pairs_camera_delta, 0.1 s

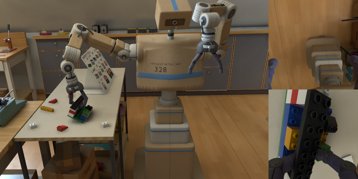R -292 95 1366, 23 90 37, 97 -22 -6, 0, tips 0 -7 140, 0 3 139. L 342 -89 1186, 3 93 38, -100 2 4, 126, tips 0 75 146, 0 -74 147. Base. Camera 666, -3 -93 -38

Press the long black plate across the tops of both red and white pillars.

R: position x=+1 y=+0 z=+0 rotation rx=+0.0 ry=-0.1 rz=+0.1 thumb thumb_x=+0 thumb_y=+15 thumb_z=-7 index index_x=+0 index_y=-21 index_z=-11 | L: position x=+0 y=+0 z=+0 | base forward=+0 left=+0 turn_left=+0.0
